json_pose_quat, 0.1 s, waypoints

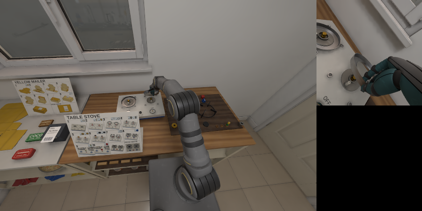R 630 134 191, 0 0 -100, 97 24 0, 0, tips 11 34 105, 20 46 105, 2 45 105. Base. Head -6 49. Camera 18 154 754, 66 -7 -75, -10 -100 0
{"arm": {"position": [0.630, 0.134, 0.191], "rotation": [0.003, -0.618, -0.786, 0.000], "gripper": 0.000, "thumb": [0.011, 0.034, 0.105], "index": [0.020, 0.046, 0.105], "middle": [0.002, 0.045, 0.105]}, "base": [0.000, 0.000, 0.000], "head": [-0.099, 0.851]}

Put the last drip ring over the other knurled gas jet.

{"arm": {"position": [0.630, 0.133, 0.192], "rotation": [0.003, -0.624, -0.781, 0.000], "thumb": [0.014, 0.050, 0.099], "index": [0.018, 0.037, 0.101], "middle": [0.004, 0.034, 0.099]}, "head": [-0.109, 0.840]}
